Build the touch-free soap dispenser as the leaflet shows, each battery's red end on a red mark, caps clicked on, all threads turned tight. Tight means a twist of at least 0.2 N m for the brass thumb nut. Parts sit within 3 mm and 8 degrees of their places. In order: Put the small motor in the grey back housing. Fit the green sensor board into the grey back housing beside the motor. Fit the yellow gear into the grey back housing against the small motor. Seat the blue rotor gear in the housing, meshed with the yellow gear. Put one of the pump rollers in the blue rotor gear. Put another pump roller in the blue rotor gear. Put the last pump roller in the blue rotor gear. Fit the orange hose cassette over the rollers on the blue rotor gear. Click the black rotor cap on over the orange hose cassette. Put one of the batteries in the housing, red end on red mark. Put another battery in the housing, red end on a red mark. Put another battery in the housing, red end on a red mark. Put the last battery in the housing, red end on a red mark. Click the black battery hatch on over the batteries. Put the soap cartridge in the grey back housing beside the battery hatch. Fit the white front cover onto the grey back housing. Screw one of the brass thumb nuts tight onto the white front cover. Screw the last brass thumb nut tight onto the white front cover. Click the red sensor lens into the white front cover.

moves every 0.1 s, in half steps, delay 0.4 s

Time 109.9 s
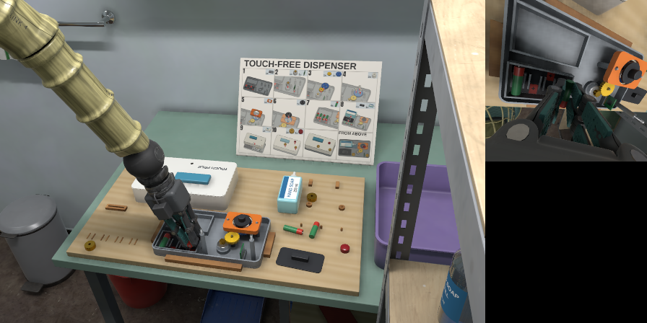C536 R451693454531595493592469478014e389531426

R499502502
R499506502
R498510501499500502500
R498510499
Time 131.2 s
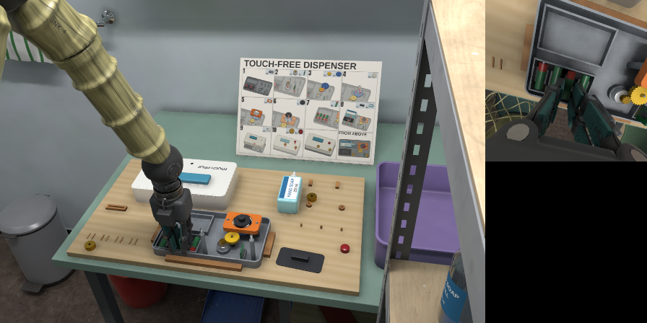C536 R444696452501600500597499476018e410528416

hold
R498482499
R498464499
R498446499500502500500
R505436497500508500507e460468466
R533428495500524500500e461470468
R563428491499544502509e472478475
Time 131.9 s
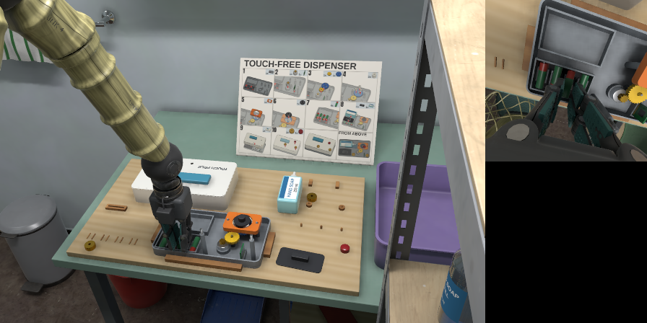C536 R444692452501600500597499476018e408525413

R592452485499560502500
R611480482500570500500
R621500483500578500500
R622508481500584500500
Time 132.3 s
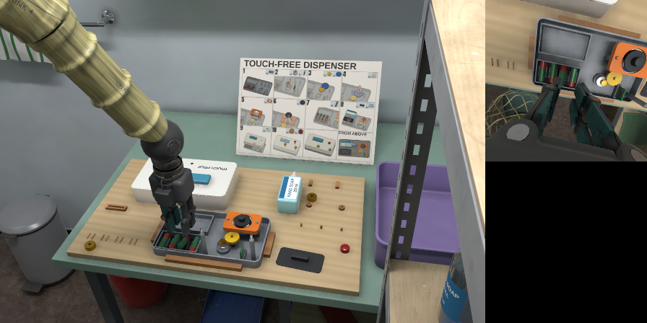C536 R452676450500600500591500458029e400519406

R623510479498584499500
R621510478498584499500e536556562
R620516480501580498500e541562560
R616526481501574498500e552566550
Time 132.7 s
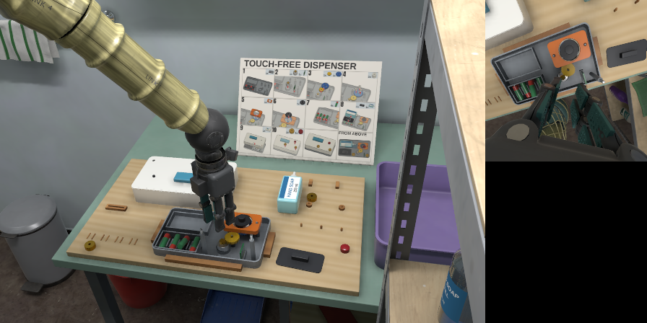C536 R477675446500600501552501415029e407525412

R599542483499562498500e559568542
R577554487499548498500e557564535
R544554492501532498500e542550527
R518548497501518498500
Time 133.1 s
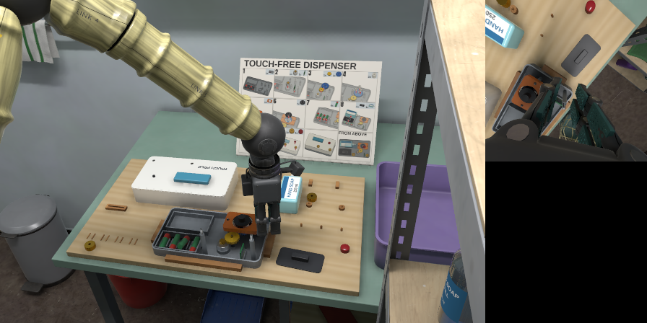C536 R504678442499600500494500400029e417538425

R502536499501508498500
R498522499
R498510499
hold
